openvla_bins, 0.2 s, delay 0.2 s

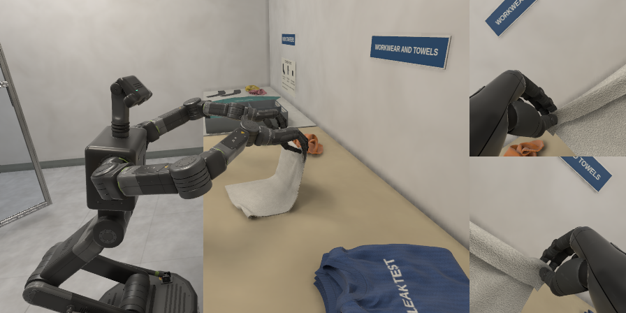R 240 -22 1147, 62 67 40, 76 -65 -9, 0, tips 16 44 121, 23 61 126, 4 58 126, -13 51 122, -27 53 110. L 210 -115 1381, 64 70 31, -77 60 21, 0, tips 15 -39 125, 21 -54 126, 5 -54 126, -12 -47 121, -28 -49 109. Base. Camera 1458, -6 -93 -37

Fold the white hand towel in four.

140 126 131 129 130 123 0 128 128 128 128 127 128 128 128 128 128 128 128 128 128 128 140 126 129 128 130 122 0 128 128 128 128 128 128 128 128 128 128 128 128 128 128 128 128 128 128
